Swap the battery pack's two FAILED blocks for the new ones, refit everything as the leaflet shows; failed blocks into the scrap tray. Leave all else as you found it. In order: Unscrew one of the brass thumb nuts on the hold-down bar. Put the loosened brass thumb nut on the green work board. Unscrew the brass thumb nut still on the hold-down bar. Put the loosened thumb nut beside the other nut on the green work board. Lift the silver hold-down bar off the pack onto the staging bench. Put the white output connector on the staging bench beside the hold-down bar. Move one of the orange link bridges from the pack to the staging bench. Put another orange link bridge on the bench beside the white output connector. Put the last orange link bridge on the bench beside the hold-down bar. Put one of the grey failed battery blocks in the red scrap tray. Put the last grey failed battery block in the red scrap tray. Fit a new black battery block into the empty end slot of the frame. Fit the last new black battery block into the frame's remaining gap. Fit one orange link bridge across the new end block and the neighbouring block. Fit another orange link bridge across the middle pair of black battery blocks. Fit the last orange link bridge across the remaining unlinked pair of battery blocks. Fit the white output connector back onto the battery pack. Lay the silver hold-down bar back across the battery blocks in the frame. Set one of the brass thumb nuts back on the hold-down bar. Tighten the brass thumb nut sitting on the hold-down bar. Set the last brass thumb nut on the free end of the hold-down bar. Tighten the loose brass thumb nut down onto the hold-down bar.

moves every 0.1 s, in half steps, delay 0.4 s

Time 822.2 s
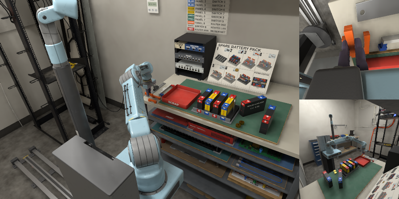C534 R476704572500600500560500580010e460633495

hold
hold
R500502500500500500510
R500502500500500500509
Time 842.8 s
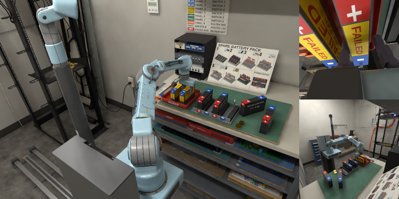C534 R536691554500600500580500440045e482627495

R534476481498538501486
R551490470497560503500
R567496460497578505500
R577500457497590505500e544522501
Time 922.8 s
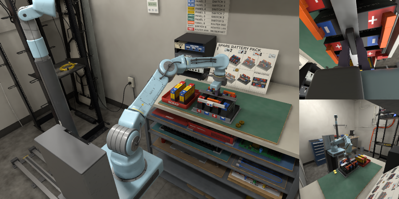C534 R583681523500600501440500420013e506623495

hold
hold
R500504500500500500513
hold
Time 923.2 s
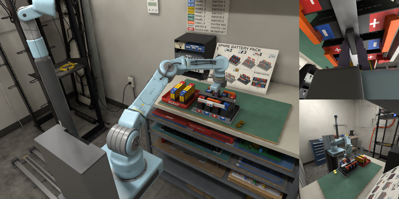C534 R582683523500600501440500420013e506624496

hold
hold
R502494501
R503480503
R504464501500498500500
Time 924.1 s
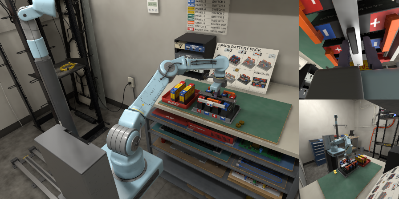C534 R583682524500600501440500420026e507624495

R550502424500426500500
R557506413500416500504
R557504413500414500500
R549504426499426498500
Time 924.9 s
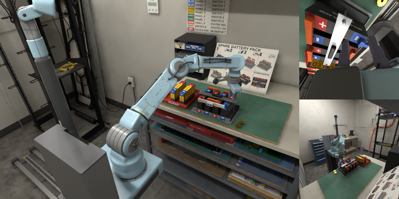C534 R596675505499600501501501400035e519616480

R514572479500478500500e515532502
R516588478500478500500
R511588482500484500500
R505574490499490498500
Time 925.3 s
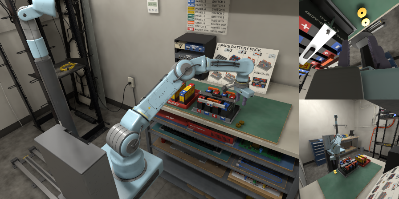C534 R603677494500600500539500408035e524615475

R501554498
R499528498500500500500
hold
hold
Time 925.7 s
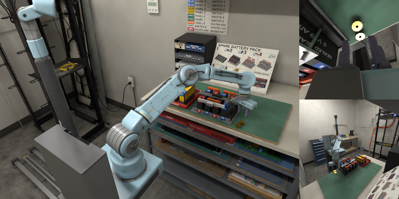C534 R606695489500600500552500415035e529623475

hold
hold
R500514500
R500526500
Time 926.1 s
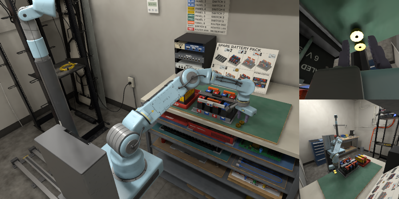C534 R606702489500600500554500416035e530626475

R501532498
R503528495
hold
R502504499
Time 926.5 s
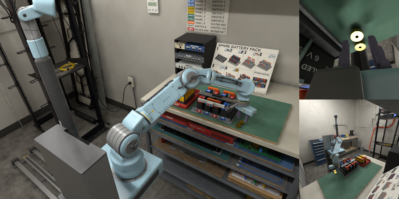C534 R606703489500600500554500416035e530627475

hold
R500500500500500500465
hold
R500500500
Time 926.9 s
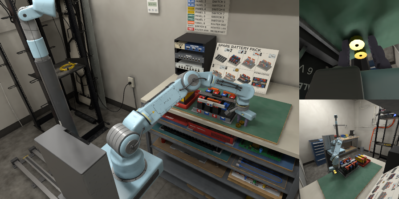C534 R606709488500600500554500416035e531630475

hold
hold
hold
hold
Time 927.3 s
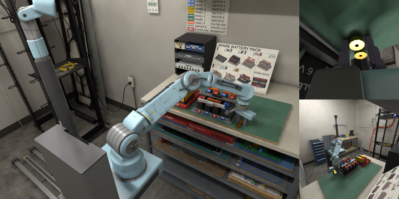C534 R607709488500600500554500416025e531630475

hold
R500486500
R500468500
R500444500
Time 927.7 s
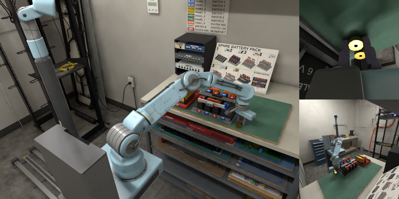C534 R607709488500600500554500416025e531630475

R500432500
R500440500500494500500
R499456502500484500500
R498466507500468500500
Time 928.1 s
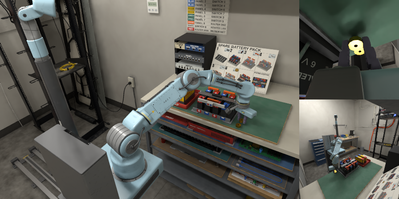C534 R607704488500600500554500416025e531628475

R499470509500454500500
R497468511500442500500e498484492
R498466513500434500500e498484492
R496464514500432500500e499484490
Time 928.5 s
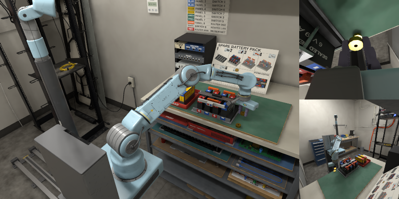C534 R606692489500600500561500421025e529621473

R497462511500432500500
R497464511500430500500
R498464513500430500500
R498468513500436500500
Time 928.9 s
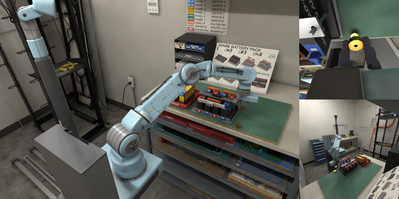C534 R606685491500600500590500455025e529618471

R497474511500446500500
R498484507501458502500
R498492507501462502500
R499500509500456500500
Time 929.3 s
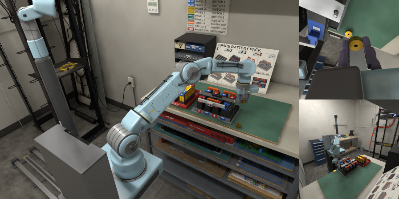C534 R605677494500600500600500506025e529614468

R497502509500446500500
R497502511500436500500
R498502513500432500500
R498504513500430500500
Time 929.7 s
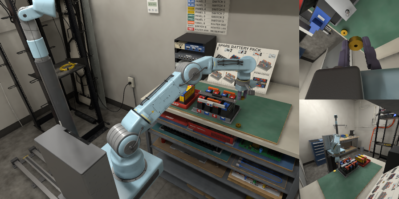C534 R605674496500600500592500539025e530614466

R497504511500432500500
R497504511500432500500
R498504513501434502500
R497502509501450502500
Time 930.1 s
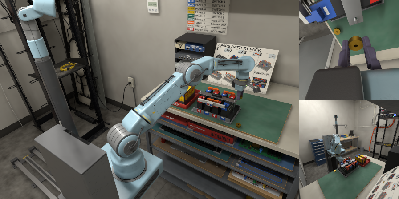C534 R604675499500600500563500578025e531614465

R497504505500468500500e510498484
R499502502500474500500e519500467
R501502504502476499500e527504458
R499502504502480499500e527508460
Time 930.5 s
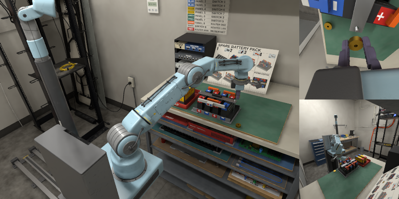C534 R603676501500600500518500598025e532615464

R499502504500482500500e522514468
R501502502500488500500
hold
hold
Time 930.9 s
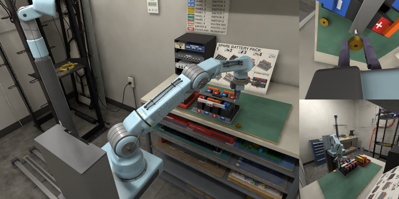C534 R603676502500600500498500600025e535615458

R497508503
R495518504502500501500e505502490
R494520502e507504489
R499516498
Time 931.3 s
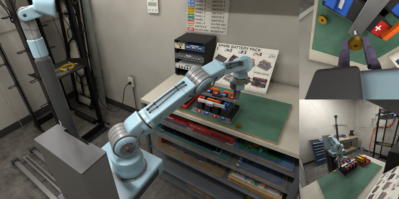C534 R603677502500600500491500600025e538617454

R500510500
hold
hold
hold
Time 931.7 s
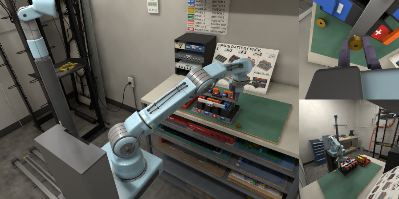C534 R602680503500600501491499600025e539617453

R498506501
R498512501500504500500
R496510501498526501500
R492504502498552501500
R491502505498576501500
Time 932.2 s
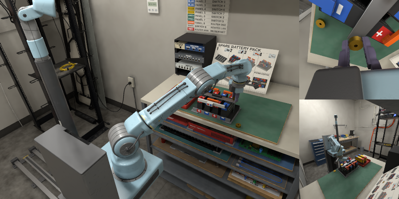C534 R602681503500600501491499600025e539618453

R489502505498592501500
R490502507498598501500
R490502509498600501500
R491502511498600501500
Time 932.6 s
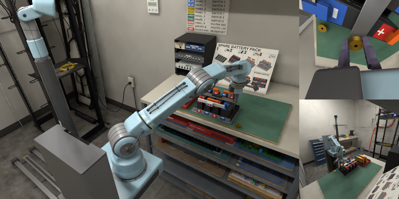C534 R602682503500600501511499599025e539617453

R491502511498604501500
R493502512500604500500
R495502512500604500500
R498502513500606500500
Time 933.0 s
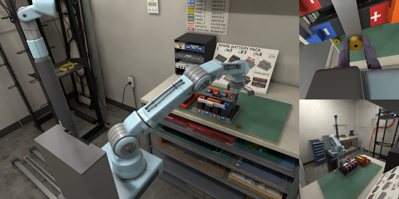C534 R600682504500600501573499568025e536615456

R500502513501608502500
R502502512501608502500
R504502511500610500500
R505502509500612500500
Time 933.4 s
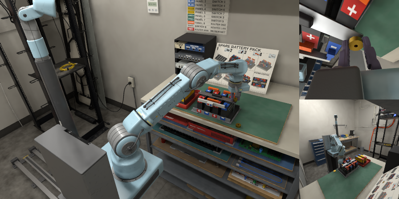C534 R599682506501600500600499497025e534614460

R505502509500612500500
R506502506500610500500
R506502505500610500500
R507502502500612500500
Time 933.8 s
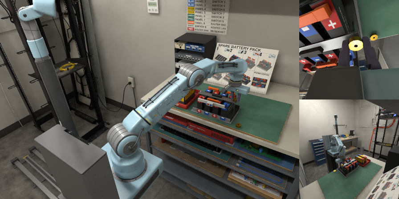C534 R600682508501600500567500426025e532617465

R506502500500610500500
R504502499500610500500
R503502497502612499500
R501502496502610499500
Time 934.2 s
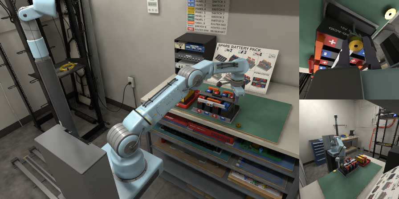C534 R603682509501600500491500400025e532622469

R498502494500610500500
R496502495502610499500
R494502494502610499500
R492502494500610500500e488488508
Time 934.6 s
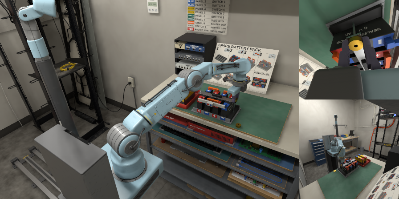C534 R605682507500600500420500439025e532625471

R490500495500610500500
R489500497500610500500
R487500498499610498500
R485500500499610498500
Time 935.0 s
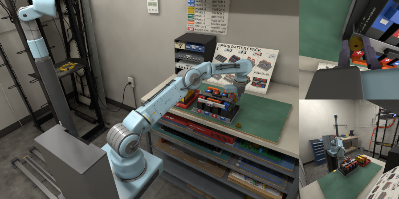C534 R606682505500600500401500517024e531625473

R486500502499606498500
R487500504500590500500
R489500505500570500500e479510527
R491500505500538500500
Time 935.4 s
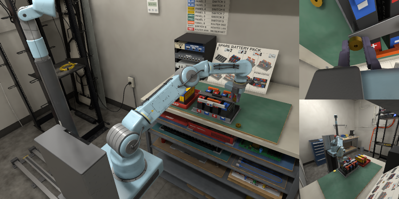C534 R604682503500600500445500584024e528623475

hold
hold
R495500506500500500511
hold
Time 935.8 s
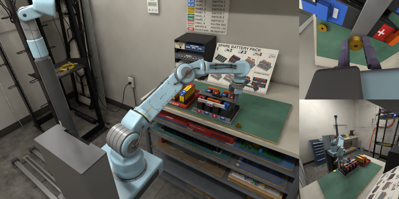C534 R602682503500600500510500599024e524623480

hold
R497500505
R499500504500494500500
R502500499500472500500
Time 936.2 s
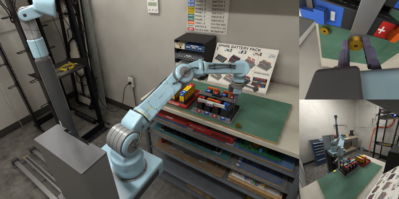C534 R602682503500600500516500599025e524623481

R507500496500444500500
R512500498500416500500
R516500504501396502500
R515500508501390502500
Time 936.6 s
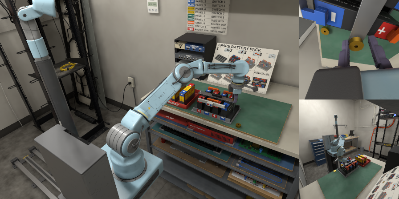C534 R602683503500600500515500599036e523623481

R514500510500392500500
R510500512500392500500
R506500513501392502500
R504500513501394502500
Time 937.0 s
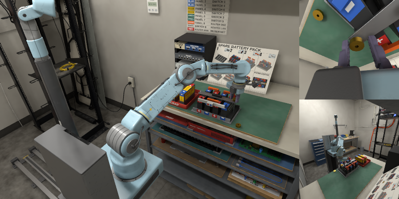C534 R604683502500600500457500590036e527623477

R500500515500394500500
R498500515500394500500
R496500514501394502500
R493502512500394500500
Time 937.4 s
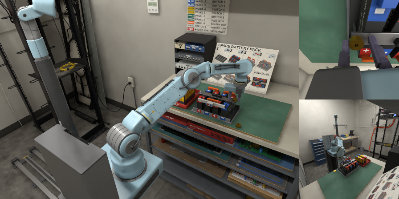C534 R606683505500600500405500531036e531626473

R491500511500392500500
R488498510500394500500
R487500506500392500500
R485500505500388500500
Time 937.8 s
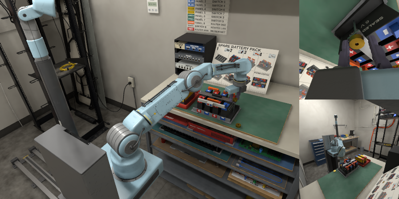C534 R606682508500600500412500453036e533627472

R484500501498386501500
R484500496498390501500
R485500492500388500500
R487500491500388500500
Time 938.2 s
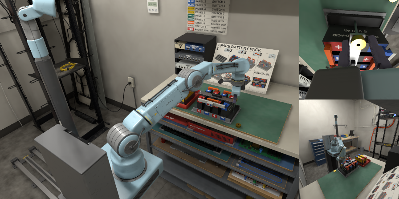C534 R603683510500600500473500404036e532624470

R490500488500390500500
R491498486500390500500
R495498485500392500500
R498500486500392500500
